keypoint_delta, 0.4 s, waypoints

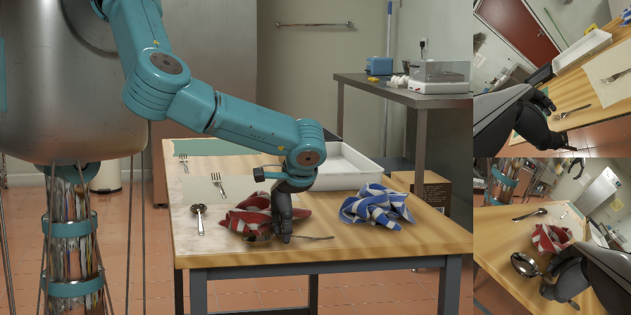R 87 418 1248, 0 100 0, -16 0 99, 26, tips 15 26 124, 21 67 125, 4 67 125. L -250 237 1860, -1 100 0, -87 -1 -49, 45, tips 15 -17 124, 21 -77 125, 4 -77 125. Base. Camera 437, 0 21 98, 100 1 0

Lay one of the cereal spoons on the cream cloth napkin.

R502498496499501511499501491t500504500i500497500m500496500 L500500500496500498504500502t500500500i500500500m500500500 B500500500
